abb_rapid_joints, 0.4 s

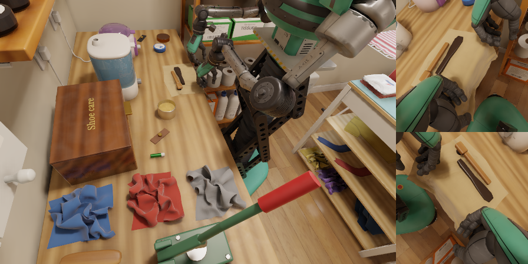R joints -32 24 14 120 34 -86 -17, 203 -327 34, -50 -10 -86, 80 31 -51, 20, tips 15 31 124, 21 66 125, 4 66 125, -13 65 122, -28 67 110. L joints 32 10 -86 99 22 -74 62, 207 -140 31, -38 3 -92, -81 48 35, 22, tips 15 -30 124, 21 -66 125, 4 -67 125, -12 -64 121, -28 -68 110. Torso joints 440. Base. Camera 492 596 614, -21 -59 -78, -97 22 10
T_ROB_R: MoveAbsJ [-32.4,24.0,13.7,120.1,33.7,-85.5,-17.4], vmax, fine, tool0;
T_ROB_R: g_MoveTo 20.3;
T_ROB_R: Set_thumb [15.4,30.7,123.6];
T_ROB_R: Set_index [21.0,65.8,125.2];
T_ROB_R: Set_middle [4.0,66.3,125.0];
T_ROB_R: Set_ring [-12.6,65.2,121.6];
T_ROB_R: Set_little [-28.1,66.9,109.6];
T_ROB_L: MoveAbsJ [31.6,10.3,-86.3,98.6,22.3,-74.3,61.5], vmax, fine, tool0;
T_ROB_L: g_MoveTo 22.2;
T_ROB_L: Set_thumb [15.3,-29.5,123.9];
T_ROB_L: Set_index [21.2,-66.3,125.4];
T_ROB_L: Set_middle [4.0,-67.2,125.0];
T_ROB_L: Set_ring [-12.3,-63.9,121.1];
T_ROB_L: Set_little [-27.8,-67.8,109.6];
Set_torso [440.3];
Set_base [0.0,0.0,0.0];

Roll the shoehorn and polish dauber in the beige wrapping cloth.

T_ROB_R: MoveAbsJ [-32.7,24.0,14.0,120.7,33.8,-85.7,-17.3], vmax, fine, tool0;
T_ROB_R: g_MoveTo 30.5;
T_ROB_R: Set_thumb [14.8,23.7,124.5];
T_ROB_R: Set_index [21.1,69.8,125.7];
T_ROB_R: Set_middle [4.0,69.6,125.6];
T_ROB_R: Set_ring [-12.8,68.9,121.7];
T_ROB_R: Set_little [-27.2,71.7,108.9];
T_ROB_L: MoveAbsJ [31.7,10.4,-86.5,99.7,21.5,-75.0,62.0], vmax, fine, tool0;
T_ROB_L: g_MoveTo 30.2;
T_ROB_L: Set_thumb [15.0,-23.3,124.6];
T_ROB_L: Set_index [21.1,-69.5,125.7];
T_ROB_L: Set_middle [4.0,-69.4,125.1];
T_ROB_L: Set_ring [-12.6,-70.1,121.6];
T_ROB_L: Set_little [-27.5,-72.1,109.0];
Set_base [0.0,0.1,0.0];
